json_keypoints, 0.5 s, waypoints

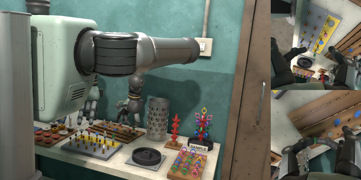R 562 -82 52, 7 12 -99, 47 87 14, 4, tips 0 -13 129, 23 78 145, 0 9 130, -23 78 145. L 374 16 124, -7 -11 -99, 95 29 -9, 60, tips 0 46 144, 23 -103 129, 0 -31 132, -23 -103 129. Base. Camera -531 -540 500, 91 36 -22, 38 -92 5
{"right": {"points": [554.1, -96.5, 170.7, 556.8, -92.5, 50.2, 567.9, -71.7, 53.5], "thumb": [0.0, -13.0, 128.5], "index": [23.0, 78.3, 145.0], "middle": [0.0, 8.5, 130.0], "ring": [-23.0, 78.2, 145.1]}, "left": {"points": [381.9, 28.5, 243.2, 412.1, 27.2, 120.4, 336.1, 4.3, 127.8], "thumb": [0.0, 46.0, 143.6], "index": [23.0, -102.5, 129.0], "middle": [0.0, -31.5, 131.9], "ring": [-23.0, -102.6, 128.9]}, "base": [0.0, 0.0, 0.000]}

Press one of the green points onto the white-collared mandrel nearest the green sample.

{"right": {"points": [502.2, -124.6, 290.2, 503.7, -118.6, 170.0, 507.6, -99.2, 172.6], "thumb": [0.0, -8.0, 125.6], "index": [23.0, 78.5, 145.0], "middle": [0.0, 1.8, 126.7], "ring": [-23.0, 77.6, 145.3]}, "left": {"points": [430.9, 71.9, 238.8, 451.3, 70.8, 117.9, 413.5, 37.9, 122.3], "thumb": [0.0, 27.3, 128.5], "index": [23.0, -102.5, 129.1], "middle": [0.0, -19.2, 130.8], "ring": [-23.0, -102.1, 128.9]}, "base": [-0.1, -0.1, 0.000]}
